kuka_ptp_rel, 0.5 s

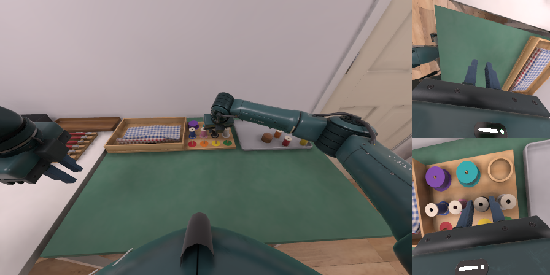R joints 79 22 -84 85 -126 75 60, 602 -66 47, 50 4 -87, 9 -100 1, 34. L joints 98 84 -79 136 -82 98 -37, 317 312 152, 15 0 -99, 99 0 15, 18. Torso joints 281. Base. Camera 113 -4 436, 75 -3 -66, -4 -100 0

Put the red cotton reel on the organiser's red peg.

R: PTP_REL {A1 2.18, A2 0.46, A3 1.42, A4 0.85, A5 2.07, A6 2.34, A7 -0.88}
